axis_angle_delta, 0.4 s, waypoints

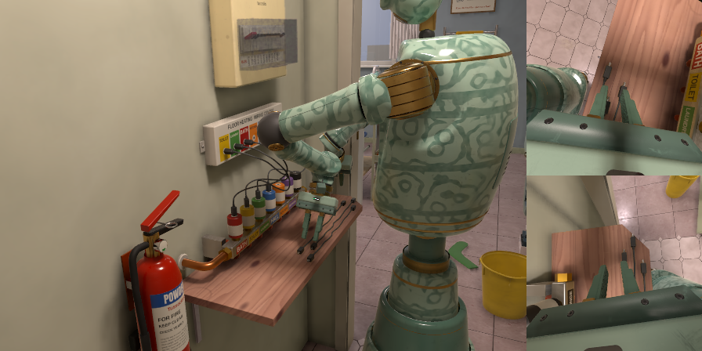R 345 -244 101, 10 -51 -85, -99 -14 -3, 24. L 306 112 52, 5 49 -87, 99 8 10, 24. Base. Camera -127 1197 615, 45 -84 -31, -89 -46 -4

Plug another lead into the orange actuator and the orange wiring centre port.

right position: -1.4 -1.4 -5.2; rotation: -0.47 0.18 -0.86 9.9
left position: 2.6 -0.7 -0.5; rotation: 0.68 0.60 -0.42 9.9
base: 0.0 0.0 0.0
